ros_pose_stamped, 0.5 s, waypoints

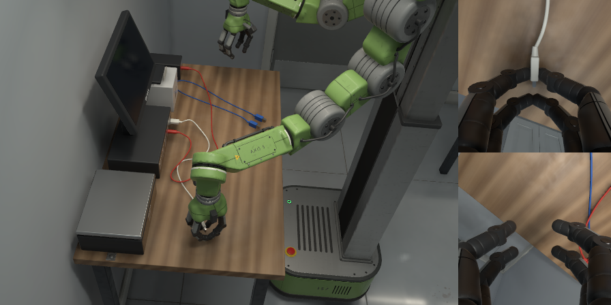R 436 -259 126, 0 0 -100, 70 71 0, 41, tips 19 -29 147, 18 29 146, -18 29 146, -18 -29 146. L 465 453 42, 0 0 -100, -90 -44 0, 3, tips 18 9 146, 18 -10 146, -18 -7 146, -18 3 146. Base. Camera 419 1145 1086, 0 -69 -73, -100 -7 6
right_pose: {position: {x: 0.4358, y: -0.2593, z: 0.1257}, orientation: {x: -0.379, y: -0.925, z: 0.001, w: 0.002}}
right_gripper: {position: 0.0412}
right_thumb: {thumb_x: 0.0186, thumb_y: -0.0287, thumb_z: 0.1466}
right_index: {index_x: 0.0184, index_y: 0.0285, index_z: 0.1462}
right_middle: {middle_x: -0.0184, middle_y: 0.0292, middle_z: 0.1463}
right_ring: {ring_x: -0.0184, ring_y: -0.0294, ring_z: 0.1463}
left_pose: {position: {x: 0.4651, y: 0.4532, z: 0.0424}, orientation: {x: 0.848, y: -0.531, z: 0.002, w: 0.000}}
left_gripper: {position: 0.0034}
left_thumb: {thumb_x: 0.0185, thumb_y: 0.0090, thumb_z: 0.1462}
left_index: {index_x: 0.0184, index_y: -0.0104, index_z: 0.1462}
left_middle: {middle_x: -0.0184, middle_y: -0.0071, middle_z: 0.1458}
left_ring: {ring_x: -0.0184, ring_y: 0.0034, ring_z: 0.1458}
base: {forward: 0.0000, left: 0.0000, turn_left: 0.000}

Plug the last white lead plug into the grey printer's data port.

right_pose: {position: {x: 0.4358, y: -0.2594, z: 0.1257}, orientation: {x: -0.379, y: -0.925, z: 0.001, w: 0.002}}
right_gripper: {position: 0.0417}
right_thumb: {thumb_x: 0.0186, thumb_y: -0.0284, thumb_z: 0.1465}
right_index: {index_x: 0.0184, index_y: 0.0288, index_z: 0.1462}
right_middle: {middle_x: -0.0184, middle_y: 0.0294, middle_z: 0.1462}
right_ring: {ring_x: -0.0184, ring_y: -0.0292, ring_z: 0.1462}
left_pose: {position: {x: 0.4642, y: 0.4533, z: 0.0715}, orientation: {x: 0.847, y: -0.531, z: 0.001, w: 0.002}}
left_gripper: {position: 0.0005}
left_thumb: {thumb_x: 0.0184, thumb_y: -0.0042, thumb_z: 0.1403}
left_index: {index_x: 0.0184, index_y: 0.0099, index_z: 0.1364}
left_middle: {middle_x: -0.0184, middle_y: 0.0113, middle_z: 0.1364}
left_ring: {ring_x: -0.0184, ring_y: -0.0157, ring_z: 0.1353}
base: {forward: 0.0001, left: 0.0000, turn_left: 0.000}
